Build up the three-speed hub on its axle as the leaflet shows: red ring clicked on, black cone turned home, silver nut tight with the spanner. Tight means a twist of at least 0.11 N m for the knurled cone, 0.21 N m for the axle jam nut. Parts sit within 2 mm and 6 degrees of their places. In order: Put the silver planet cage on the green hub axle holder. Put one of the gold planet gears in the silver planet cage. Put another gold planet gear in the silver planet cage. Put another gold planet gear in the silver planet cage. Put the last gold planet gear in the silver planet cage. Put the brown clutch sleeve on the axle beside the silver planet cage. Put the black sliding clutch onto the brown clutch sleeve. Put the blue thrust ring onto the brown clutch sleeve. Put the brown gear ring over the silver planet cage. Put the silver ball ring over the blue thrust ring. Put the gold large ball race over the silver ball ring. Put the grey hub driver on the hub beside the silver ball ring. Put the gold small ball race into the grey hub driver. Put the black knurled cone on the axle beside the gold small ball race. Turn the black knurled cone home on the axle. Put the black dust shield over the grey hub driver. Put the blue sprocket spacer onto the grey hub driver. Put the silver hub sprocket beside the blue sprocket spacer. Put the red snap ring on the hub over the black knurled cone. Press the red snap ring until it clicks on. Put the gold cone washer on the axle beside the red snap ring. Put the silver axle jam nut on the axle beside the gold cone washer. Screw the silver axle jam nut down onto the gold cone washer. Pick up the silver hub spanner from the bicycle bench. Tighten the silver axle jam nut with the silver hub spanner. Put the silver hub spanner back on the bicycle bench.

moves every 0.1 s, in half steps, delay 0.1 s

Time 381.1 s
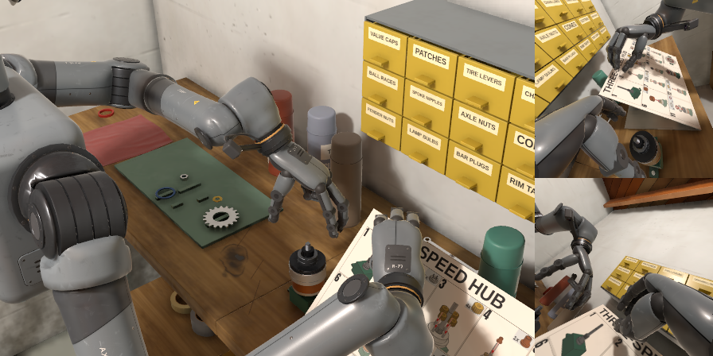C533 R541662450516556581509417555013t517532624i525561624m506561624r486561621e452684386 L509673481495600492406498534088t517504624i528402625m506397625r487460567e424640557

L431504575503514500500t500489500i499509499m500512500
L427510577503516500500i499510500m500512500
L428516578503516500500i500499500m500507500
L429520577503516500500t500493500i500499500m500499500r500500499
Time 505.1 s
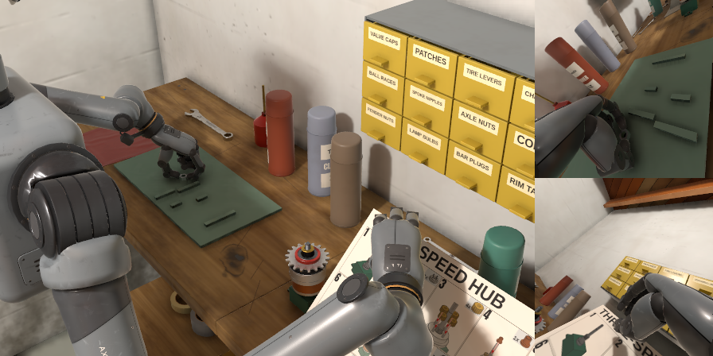C533 R541661450516556581509417556013t517532624i525561624m506561624r486561621e452684386 L442717586500600500400500499006t518470607i525439609m506456574r487460567e336641564

Lt500502500i500501500
Lt500499499i500502498m500500499r500500499
Lt500498499i500502498m500500497r500500497
Lt501495498i500504498
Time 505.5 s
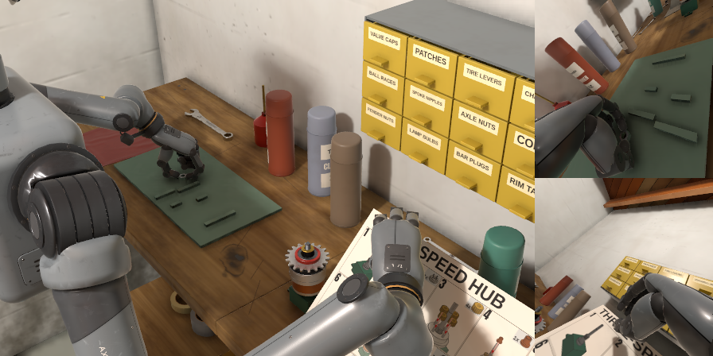C533 R541661450516556581509417556013t517532624i525561624m506561624r486561621e452684386 L442717586500600500400500499006t517471607i525441609m506456574r487460566e336641564

Lm500500497r500500497
Lm500500497r500500497
Lm500500497r500500497
Lt500497499m500500497r500500497
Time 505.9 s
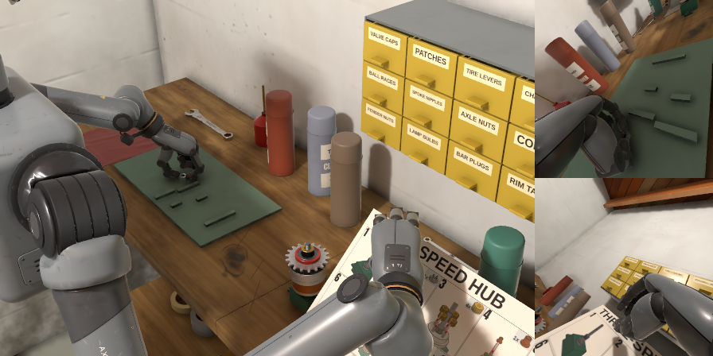C533 R541661450516556581509417556013t517532624i525561624m506561624r486561621e452684386 L442717586500600500400500499005t517470607i525441609m506456570r487460562e336641564

Lm500500497r500499497
L500492500
L500482500
L500470500m500499498r500499499
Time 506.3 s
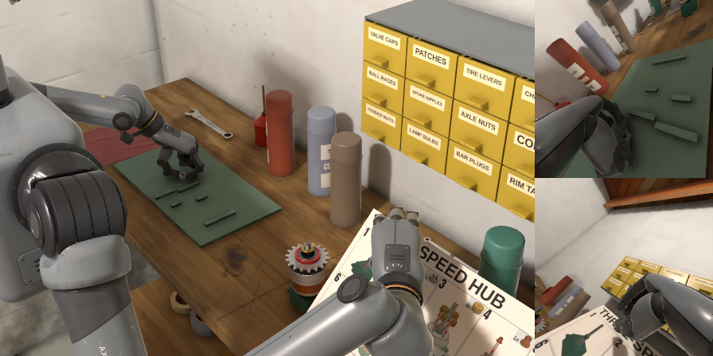C533 R541661450516556581509417556013t517532624i525561624m506561624r486561621e452684386 L442716586500600500400500499005t517470607i525441609m506456567r487459559e336641564

L500460497
L503450494
L507444487
L520446469500502500500
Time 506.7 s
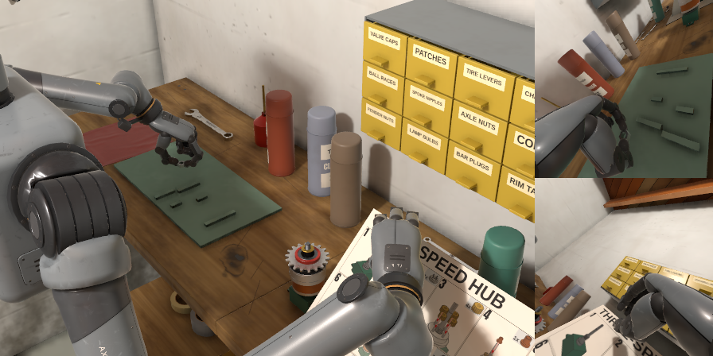C533 R541661450516556581509417556013t517532624i525561624m506561624r486561621e452684386 L442706585500600500400500499005t517470607i525441609m506455565r487458558e335636565

L535454448500506500500
L548466429499508501500
L556474418500508500500
L561476414500508500500
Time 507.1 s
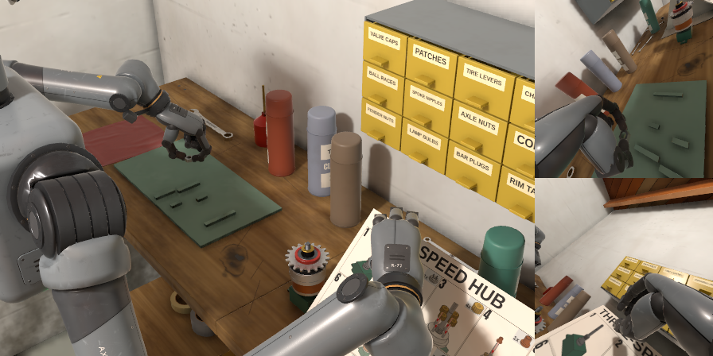C533 R541661450516556581509417556013t517532624i525561624m506561624r486561621e452684386 L450697573500600500400500503005t517470607i525441609m506455565r487458558e337635567

L561476411499508499500
L559476412499508499500
L561476411499508499500
L559476412500508500500
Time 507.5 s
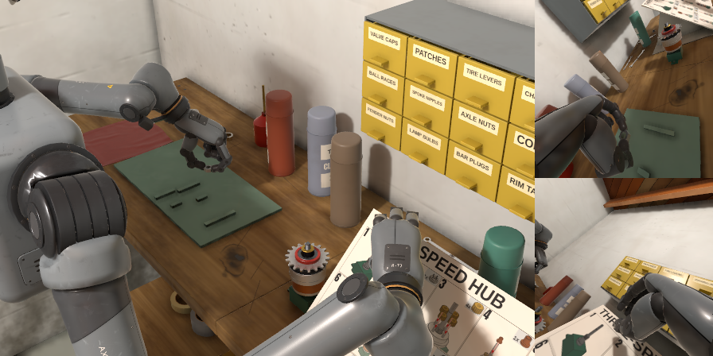C533 R541661450516556581509417556013t517532624i525561624m506561624r486561621e452684386 L463692553500600499400500509005t517470607i525441609m506455565r487458558e348646569

L559476412500508500500
L561476411500508500500
L559476412500508500500
L558476411499508499500
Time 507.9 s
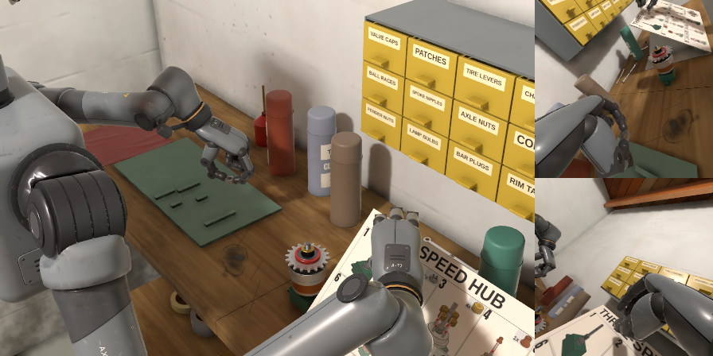C533 R541661450516556581509417556013t517532624i525561624m506561624r486561621e452684386 L476687533499600500401500515005t517470607i525441609m506455565r487458558e367655569

L559478412499508499500
L559476412501510499500
L559476412501508499500
L559476412499508499500
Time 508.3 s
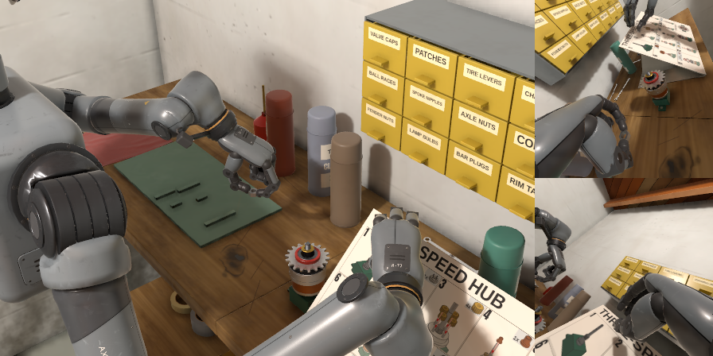C533 R541661450516556581509417556013t517532624i525561624m506561624r486561621e452684386 L489682513500600500402500522005t517470607i525441609m506455565r487458558e389659565

L559478412499508499500
L556482415499508499500
L554486418499508499500
L551492423500506500500
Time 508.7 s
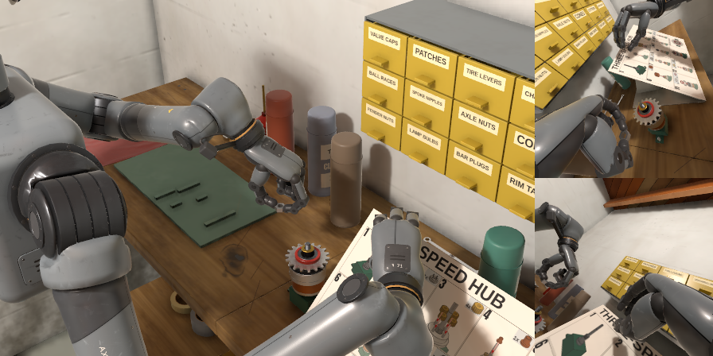C533 R541662450516556581509417556013t517532624i525561624m506561624r486561621e452684386 L501677494500600499404500527005t517470607i525441609m506455565r487458558e409658556

L545498432501506499500
L534508449500506497500e540490472
L523516469
L510526487
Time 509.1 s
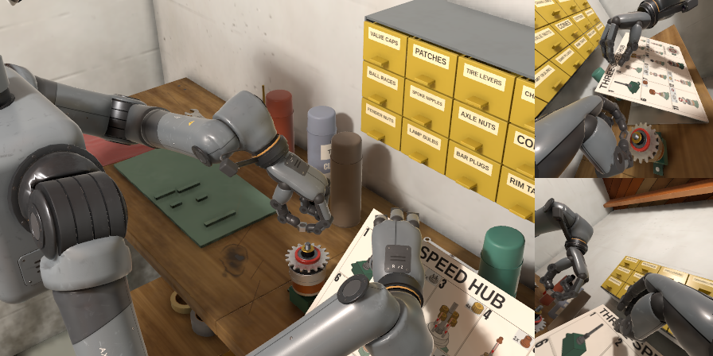C533 R541662450516556581509417555013t517532624i525561624m506561624r486561621e452684386 L510678480500600500405500532005t517470607i525441609m506455565r487458558e422656547

L503528497
L499520501
hold
L500500500t502497500i500504498
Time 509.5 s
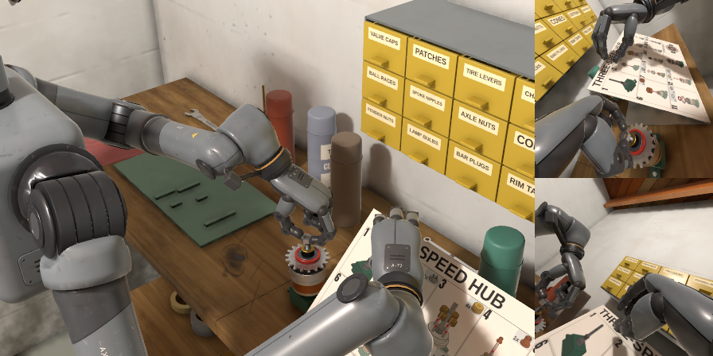C533 R541661450516556581509417556013t517532624i525561624m506561624r486561621e452685386 L511683479500600500405500532005t517470607i525441609m506455565r487458558e422657546

hold
hold
L501500501
L503502500
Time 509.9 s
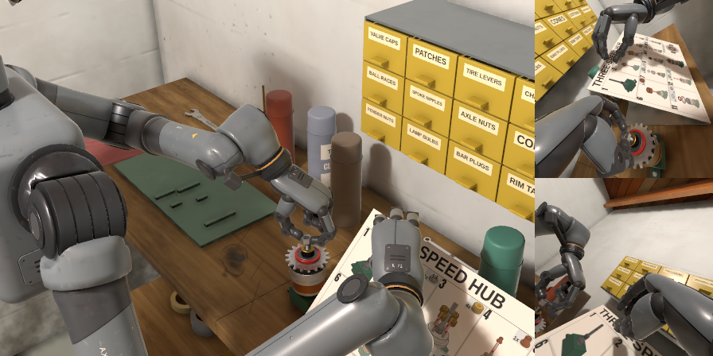C533 R541661450516556581509417556013t517532624i525561624m506561624r486561621e452685386 L511683479500600500405500532006t518470608i525441609m506455565r487458558e422657546

L503504500
L501504499
L500504500
L500504500
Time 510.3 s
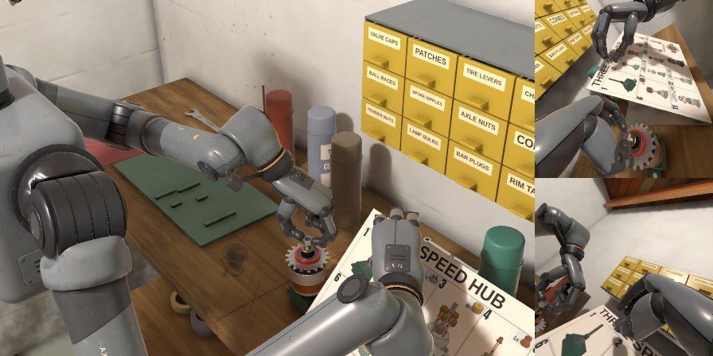C533 R541662450516556581509417556013t517532624i525561624m506561624r486561621e452685386 L511684479500600500405500532006t518470608i525441609m506455565r487458558e422657546

hold
L499502501
hold
hold
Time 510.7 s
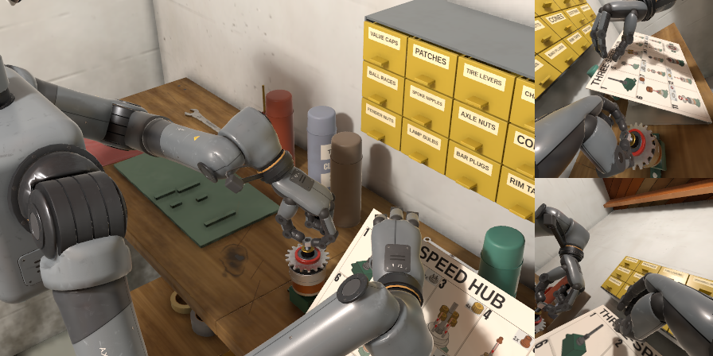C533 R541662450516556581509417556013t517532624i525561624m506561624r486561621e452685386 L511684479500600500405500531006t518470608i525441609m506455565r487458558e422658546

L499502499
hold
hold
L500500500
hold
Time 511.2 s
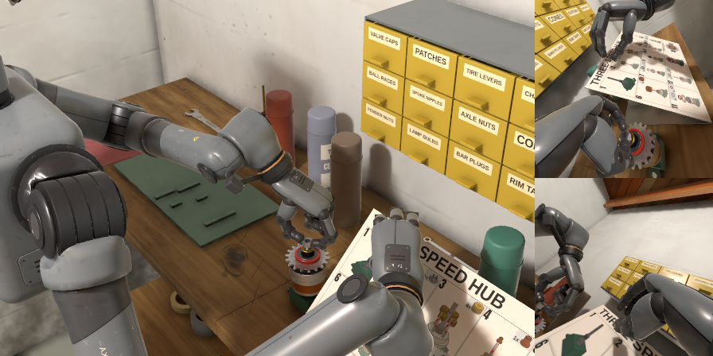C533 R541661450516556581509417556013t517532624i525561624m506561624r486561621e452685386 L511685479500600500405500531006t518470608i525441609m506455565r487458558e422658546

L500502500
hold
L500502500
Lt500496498
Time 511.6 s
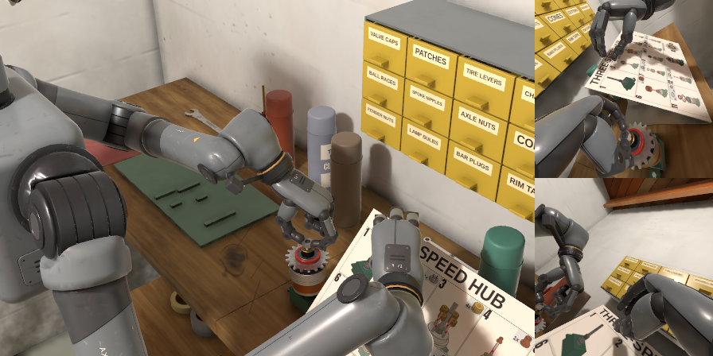C533 R541661450516556581509417556013t517532624i525561624m506561624r486561621e452685386 L511685479500600500405500532006t518470608i525441609m506455565r487458558e422658546

L500502500
hold
hold
hold
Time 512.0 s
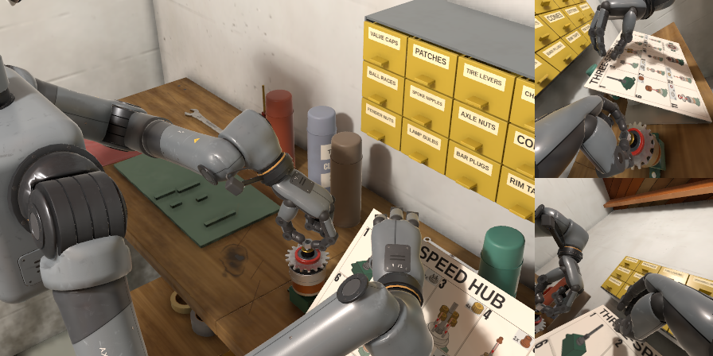C533 R541661450516556581509417556013t517532624i525561624m506561624r486561621e452685386 L511685479500600500405500531005t518470607i525441609m506455565r487458558e422658545

L500502500
L499504501
L499504501
hold
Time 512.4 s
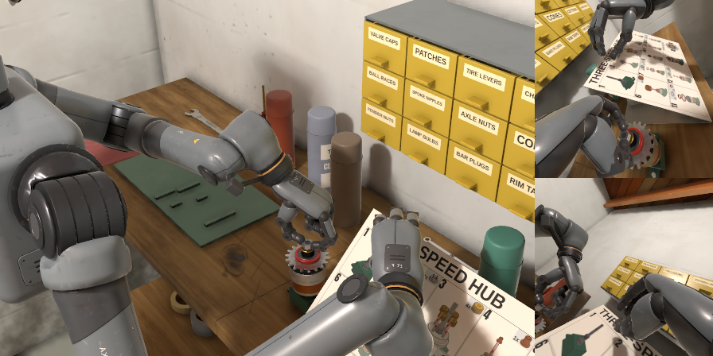C533 R541661450516556581509417556013t517532624i525561624m506561624r486561621e452685386 L511686479500600500405501532005t517470607i525441609m506455565r487458558e422658546

L500504500
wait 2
L500502500500516500500
L500502500501532501500
L501500499501536501500
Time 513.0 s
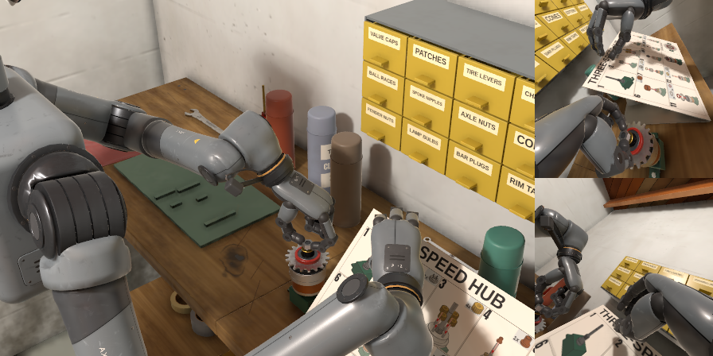C533 R541661450516556581509417555013t517532624i525561624m506561624r486561621e452685386 L511686479500600500407501536005t517470607i525441608m506455565r487458558e422658546

L501500499500536500500
L501500499500536500500
L501500499499536501500
L501500499499536501500
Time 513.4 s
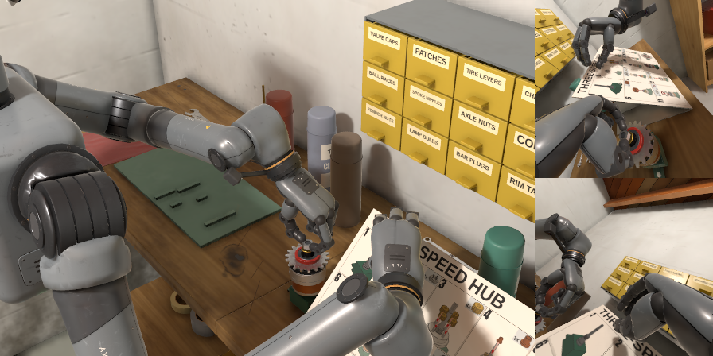C533 R541661450516556581509417556013t517532624i525561624m506561624r486561621e452685386 L511686479500600500420500560005t518470607i525441608m506455565r487458558e423654548

L501502499500536500500
L500500497500536500500
L500500497500536500500
L500502497500536500500
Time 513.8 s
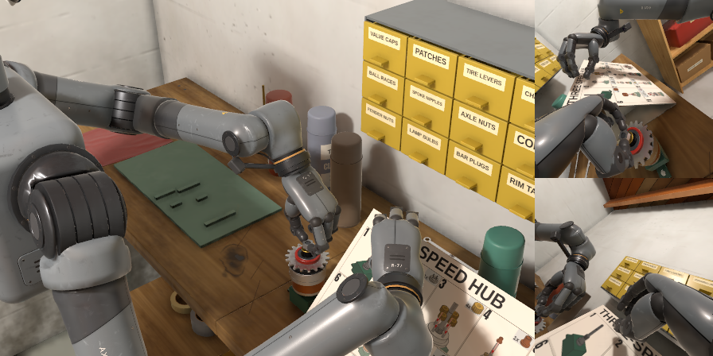C533 R541661450516556581509417556013t517532624i525561624m506561624r486561621e452685386 L511686479500600500440500580005t518470607i525441608m506455565r487458558e425650548

L500500497500536500500t500497500
L500500497500536500500
L500500497500536500500
L500502497501536501500
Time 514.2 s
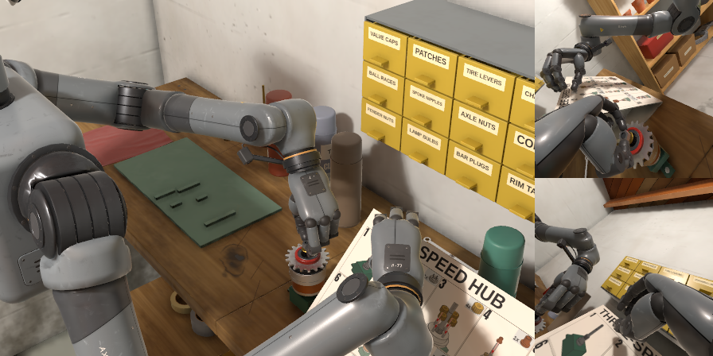C533 R541661450516556581509417556013t517532624i525561624m506561624r486561621e452685386 L511686478500600499464500593005t517470607i525442608m506455565r487458558e429647546

L500502497501536501500
L500500497500538500500
L499500499500534500500t500497499i500502499
L499502499500520500500t500499500i500501500
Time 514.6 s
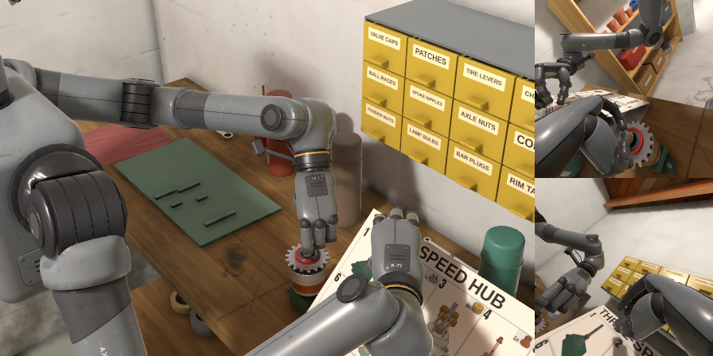C533 R541661450516556581509417556013t517532624i525561624m506561624r486561621e452685386 L511686478500600500492500600006t517470607i525442608m506455565r487458558e434644541

Lt500501500i500499500
Lt500502500
Lt500502500i500498500
Lt500503500i500497500
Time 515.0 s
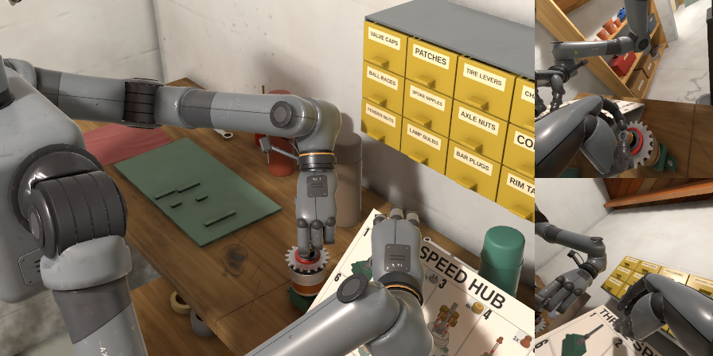C533 R541661450516556581509417556013t517532624i525561624m506561624r486561621e452685386 L511686478500600499501501600007t517472608i525441608m506455565r487458558e435643540

Lt500504500i500496500
Lt500504500
Lt500501500i500496500m500501502r500501502
Lt500498500m500501505r500501505
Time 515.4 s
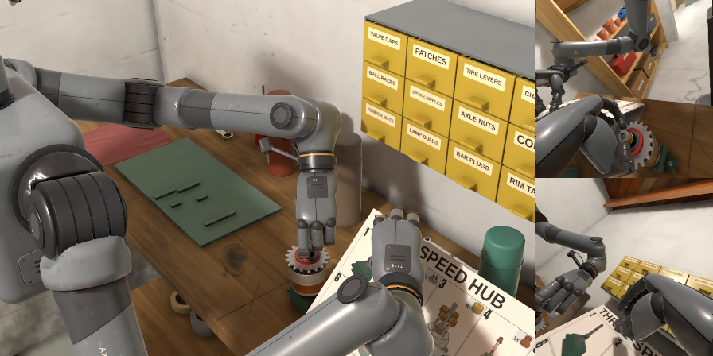C533 R541662450516556581509417555013t517532624i525561624m506561624r486561621e452685386 L511686477500600500501500600013t517476607i525437608m506455565r487458558e435643540

Lm500500506r500501505
Lm500500506r500501506
Lm500500505
Lr500500503
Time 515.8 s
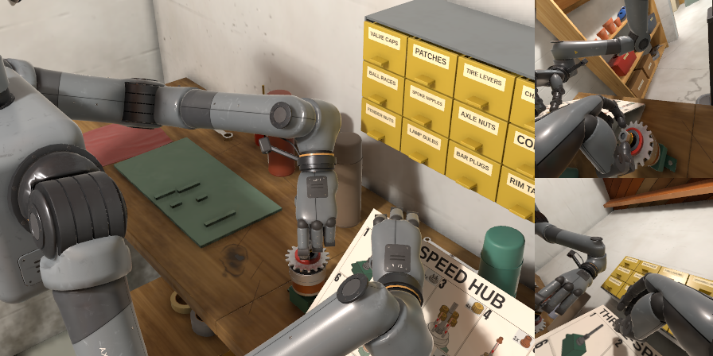C533 R541661450516556581509417556013t517532624i525561624m506561624r486561621e452685386 L511686477500600500500500600012t517474607i526435608m506456571r487459563e435643540

Lm500500502
L500498500i500499500
L497494503
L493488504
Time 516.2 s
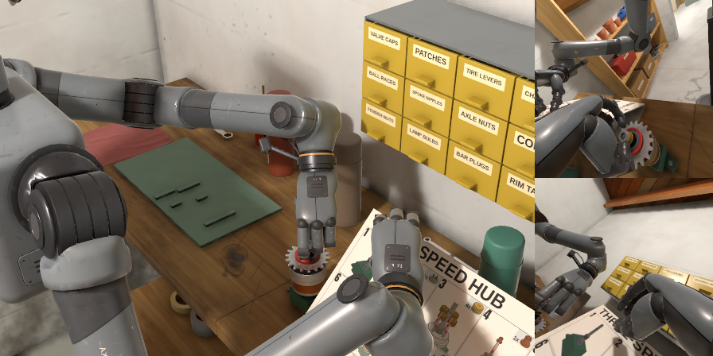C533 R541661450516556581509417556013t517532624i525561624m506561624r486561621e452685386 L511686478500600500500500600012t517474607i526434608m506456574r487460566e435643540

L493486504
L494488503
L497492503
hold
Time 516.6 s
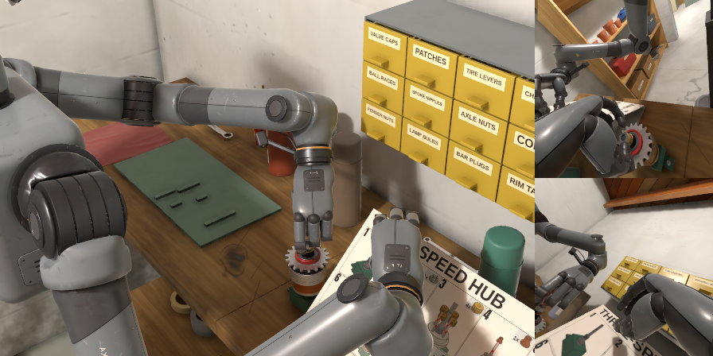C533 R541661450516556581509417556013t517532624i525561624m506561624r486561621e452685386 L510683479500600500500500600013t517474607i526434609m506456574r487460566e435643541

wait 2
Lt500500501i500499502m500500501
Lt500506508i501491511m500499512
Lt500519515i502476516m500486534
Lt500530514i503468512m500456546
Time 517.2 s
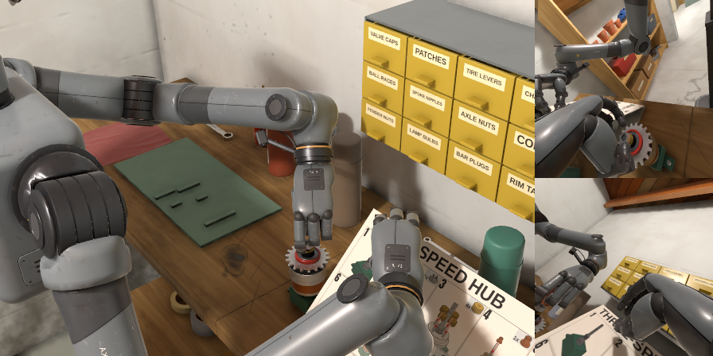C533 R541661450516556581509417556013t517532624i525561624m506561624r486561621e452685386 L510683479500600500500500600015t517475609i526431612m506456577r487460566e434643541

Lt500531507i502473504m500442537
Lt500522501m500451517
Lm500474502
Lt500505499i500496499m500490499
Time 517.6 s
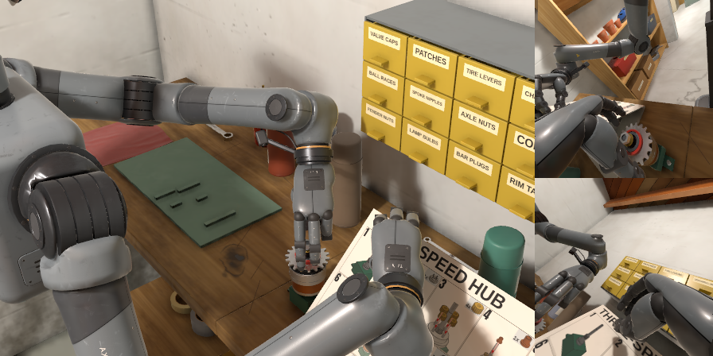C533 R541662450516556581509417556013t517532624i525561624m506561624r486561621e452685386 L510683479500600500500500600091t516508623i529398624m506403625r487460566e435643541

hold
Lm500498500
Lt500497501i500501501m500501500
Lt500488502i499511502m500507500
Li498517502m500512500
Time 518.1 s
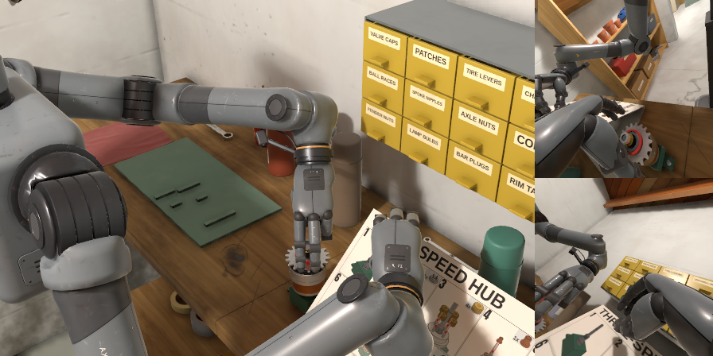C533 R541661450516556581509417556013t517532624i525561624m506561624r486561621e452685386 L510683479500600500500500600096t516513622i529394623m506393624r487460566e435643541

Lt500490501m500512500
Lt500490500i499510499m500512500
Lt500489500i499509499m500512500
Lt500489500i499510500m500512500
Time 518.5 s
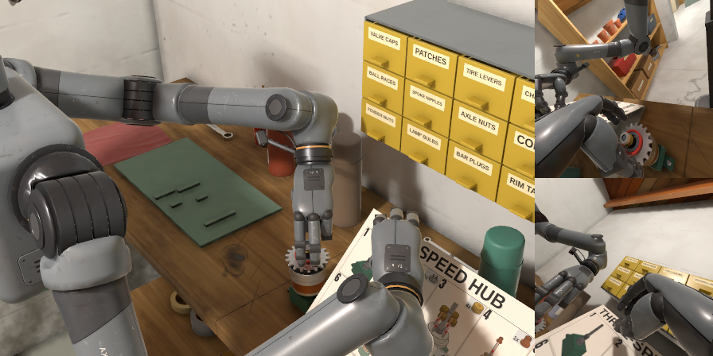C533 R541661450516556581509417556013t517532624i525561624m506561624r486561621e452685386 L510683479500600500500500600074t517499624i527411625m506407624r487460566e434643541

Lt500488500i499512500m500512500
Lt500490500i499512500m500512500
Lt500490500i499512500m500512500
Lt500491500i500505500m500512500
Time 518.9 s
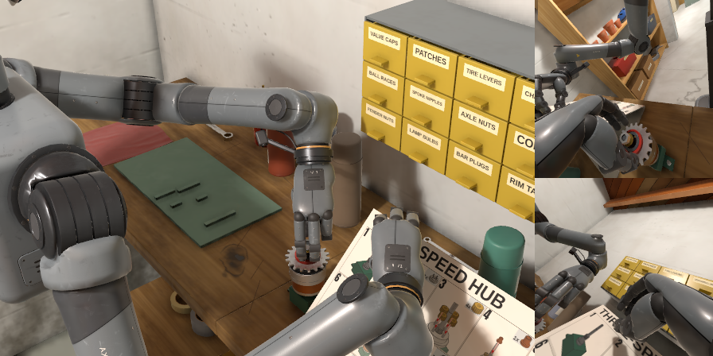C533 R541661450516556581509417556013t517532624i525561624m506561624r486561621e452685386 L510683479500600500500500600046t517486624i526425625m506422624r487460566e434643541

Lt500490500i500505500m500505500
Lt500492500i500504500m500505500
Lt500498499m500502499
Lt501496498i500505499m500505499r500500497
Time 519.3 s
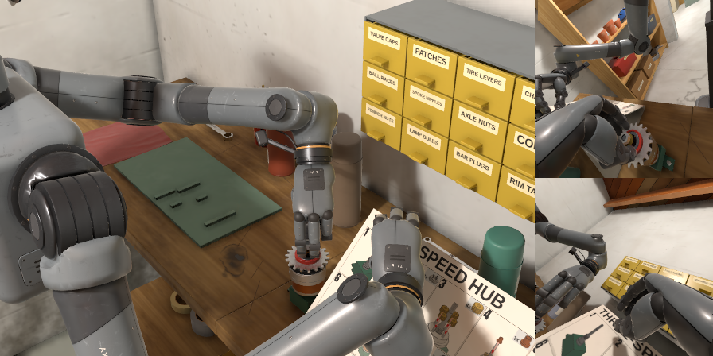C533 R541661450516556581509417556013t517532624i525561624m506561624r486561621e452685386 L510683479500600500500500600026t517475624i525433625m506432625r487460566e434643541

Lt500499500i500501500m500501500r500500501
Lt500495499i500502499m500501500r500500499
Lt500495500i500501500m500501500r500500497
Lt500501500i500499500m500500501r500500501
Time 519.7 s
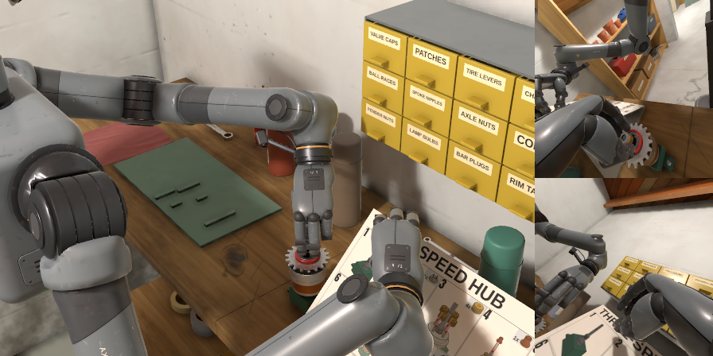C533 R541661450516556581509417556013t517532624i525561624m506561624r486561621e452685386 L510683479500600500500500600019t517471623i525436624m506435624r487460566e434643541

Lt500502501m500499501
Lt500503501
Lm500499500
Li500499500
hold
L500500500500472500500
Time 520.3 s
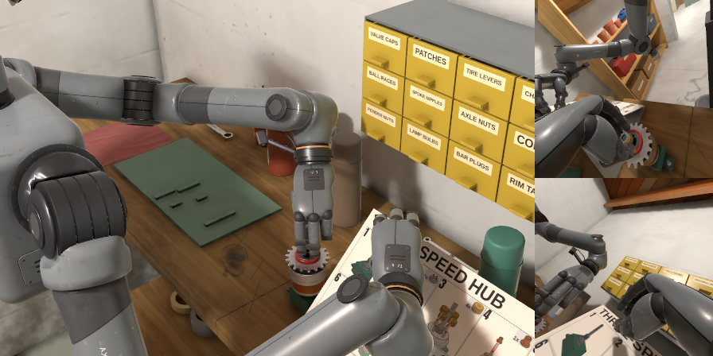C533 R541661450516556581509417556013t517532624i525561624m506561624r486561621e452685386 L510683479500600500500500600022t517473624i525435624m506434625r487460567e434643541

L499500501500426500500
L496500501500400500500
L496500499499392499500
L496500496499390499500
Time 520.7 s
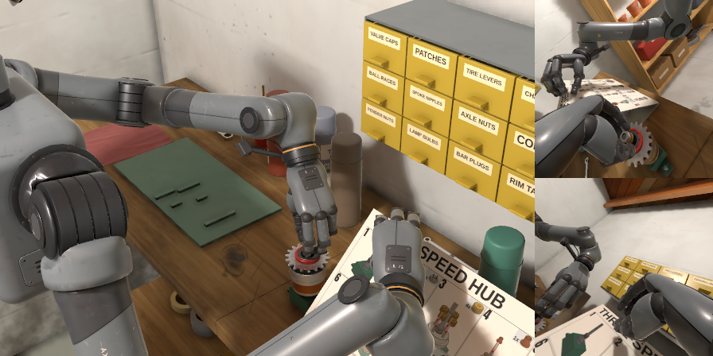C533 R541662450516556581509417555013t517532624i525561624m506561624r486561621e452685386 L510683479499600500456499590022t517473624i525434624m506434625r487460567e427647548

L499500493499390499500
L501500496501390499500
L501500496501390499500
L501498499500390497500
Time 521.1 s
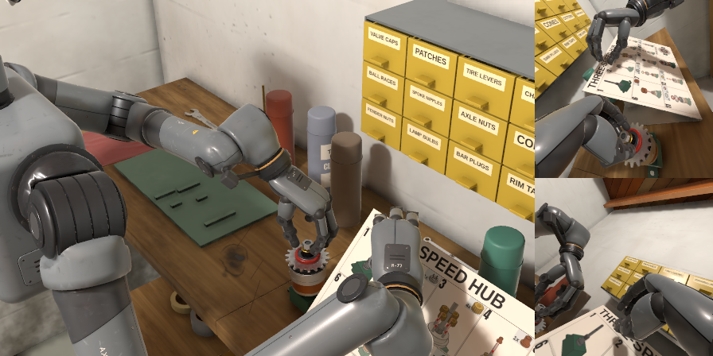C533 R541661450516556581509417556013t517532624i525561624m506561624r486561621e452685386 L510683478499600499404499528022t517473624i525434624m506434625r487460567e423655547

L501500499501390499500e545496438
L500500497501390501500e565452449
L501500499503390500500e571430449
L503500500503394500500e563430442
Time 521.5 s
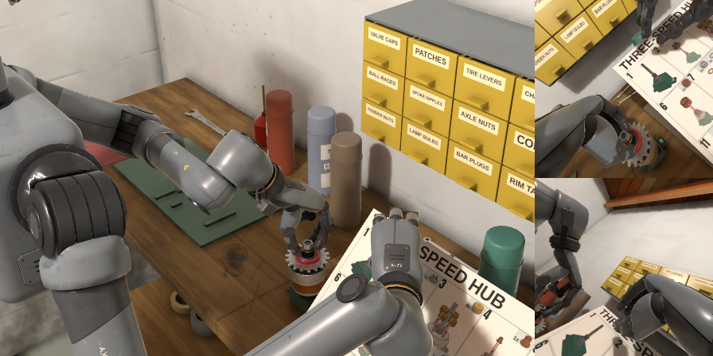C533 R540661450516556581509417556013t517532624i525561624m506561624r486561621e452684386 L510683478500600498415499448022t517473624i525434624m506434625r487460567e432654535

L503498500501402501500e559414446
L500496500501418501500e552402456
L500494503503454500500e528436474
hold
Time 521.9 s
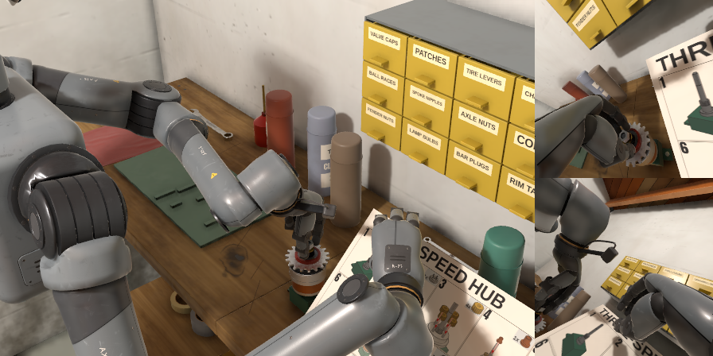C533 R541662450516556581509417556013t517532624i525561624m506561624r486561621e452684386 L510684478500600499470499404022t517473624i525434624m506434625r487460567e444636524

L499500501500498500500
Lt500495500i500503500m500504500
Lt500494500i500504500m500505500
Lt500494500i500504500m500506500
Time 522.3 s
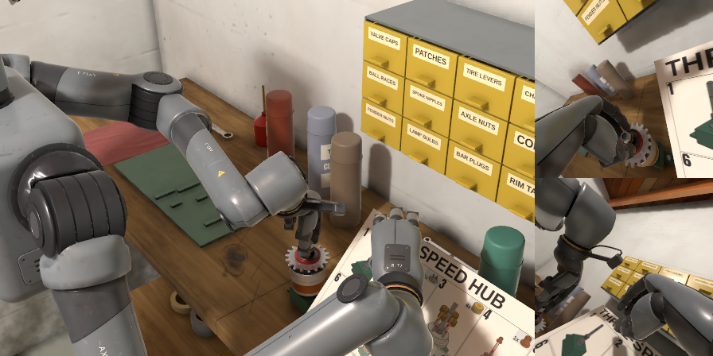C533 R541661450516556581509417556013t517532624i525561624m506561624r486561621e452684386 L510683478501600500477500403021t517472624i525435624m506435625r487460567e445634522

Lt500495500i500499500m500506500
Lt500495500i500499500m500503500
Lt500497499i500502500m500501499
Lt501494498i500505499m500503498r500500498
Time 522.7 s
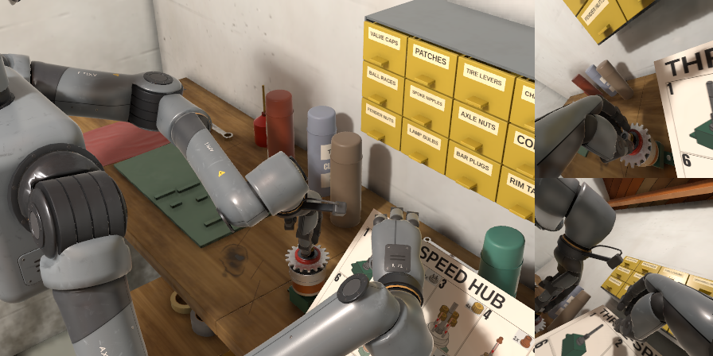C533 R541661450516556581509417556013t517532624i525561624m506561624r486561621e452684386 L510683478500600500477500403012t517467624i525436625m506440626r487460567e445634522

Lr500500497
L500498500500514500500t500494498e500486514
L500498500500556500500t500493498r500500497e496446555
L500498500500592500500m500504498r500500497e483436585
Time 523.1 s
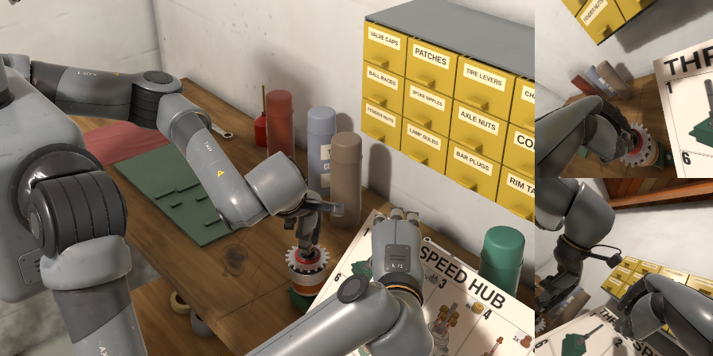C533 R541662450516556581509417555013t517532624i525561624m506561624r486561621e452684386 L510683478500600500473500404011t517466624i525437625m506440625r487460564e445633524

L499498501500606500500t501492498i500504499
L500498500500610500500t501491497i500505499r500500497e459466589
L501498499500612500500
L501498496499612501500t500490497i499508498r500500497e454472572
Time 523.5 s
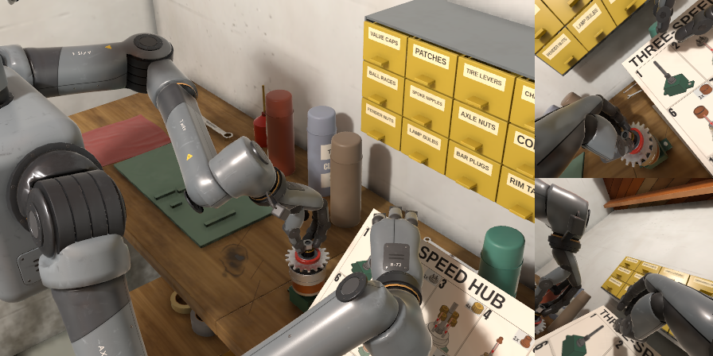C533 R540661451516556581509417556013t517532624i525561624m506561624r486561621e452684386 L509684479500600500415500448009t518465623i525436625m506443624r487460561e440622542

Re500500497 L503496494499610501500r500499497
R501500496 L501496493500606500500
L499498493500594500500
L497498494500580500500r500499499
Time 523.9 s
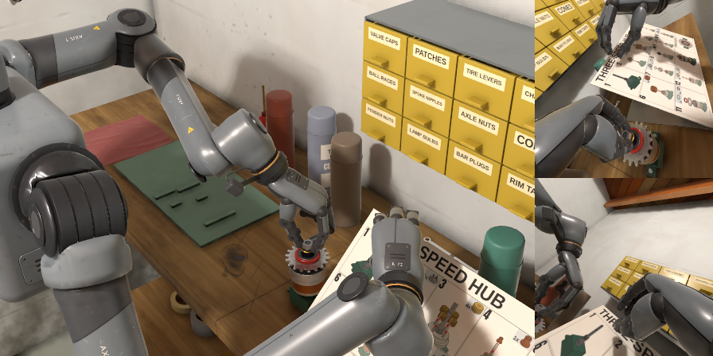C533 R541661451516556581509417556013t517532624i525561624m506561624r486561621e452684386 L510684479499600500404499528009t516465623i525437625m506442624r487459558e431615555

L499498496499574501500
L499498496499570501500
L499498496500566500500
L497498494500568500500e511568489
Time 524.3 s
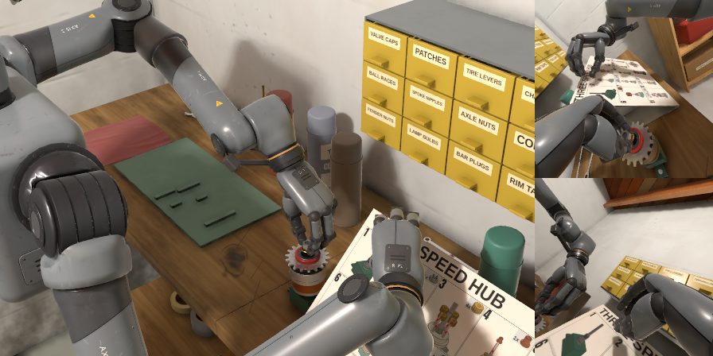C533 R541662450516556581509417556013t517532624i525561624m506561624r486561621e452684386 L510684479499600500435499576009t516465623i525437625m506442624r487458557e431608555

L499498496501582501500e517606474
L497498497500592503500t503491497i500505498m500501500r500499500
L496498496499566501500t501496499i500502499
L493498496499528501500t500501500i500499500m500500499r500501500
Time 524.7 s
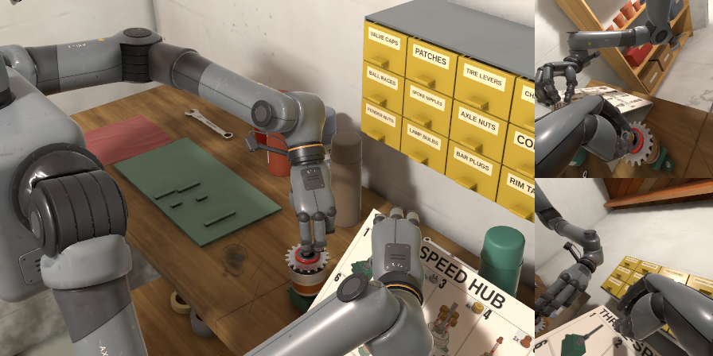C533 R541661450516556581509417556013t517532624i525561624m506561624r486561621e452684386 L511683479500600500489500599009t516465623i525437625m506442624r486458557e435624549

Lm500498500r500501500
Lt500500499i500497501m500497500
L497500500t501501499i500497500m500497500
R500500500 Lt501503500i500496500m500496500
